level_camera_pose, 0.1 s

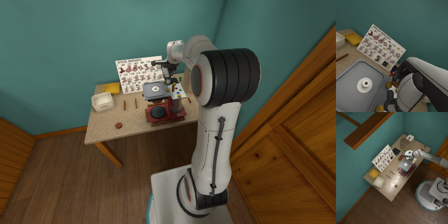R -13 525 713, 0 100 -1, -23 1 97, 21, tips 24 37 155, 24 96 156, 9 62 105, -14 58 94, -30 56 84. Base. Camera 827, 0 77 64, 100 0 0
R497631428500600499477501597021t500500500i500500500m500500500r500500500l500500500 B500500500

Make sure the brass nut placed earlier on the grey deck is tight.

R498630423499600499467501594020r500500499l500501499
